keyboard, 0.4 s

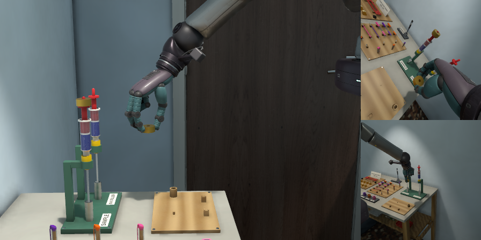R -77 239 1076, -1 100 -1, -89 -1 -45, 24, tips 15 28 124, 24 67 125, 6 66 125, -10 43 56, -22 42 51. Base. Camera 446, 0 21 98, 100 1 0

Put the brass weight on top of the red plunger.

> a64 r68 w11 x14
